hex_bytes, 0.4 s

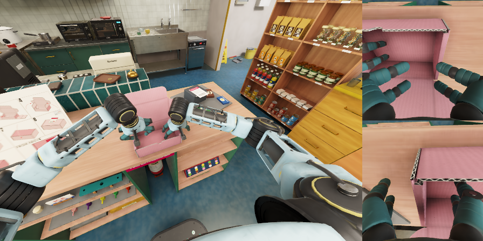R -26 493 418, -8 94 34, -93 5 -36, 112, tips 18 -65 131, 19 65 132, -19 64 132, -19 -65 132. L -188 429 346, -7 94 34, -93 7 -36, 40, tips 18 28 112, 19 -28 112, -19 -28 113, -19 28 112. Base. Head -20 45. Camera 1386, 0 71 70, 100 0 0

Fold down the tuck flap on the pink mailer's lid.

7757C65DF6DE85580236F8008C180280073C8078007398088008C880980B746814800800800A4B800800800800800800800800800800800800800800800800800
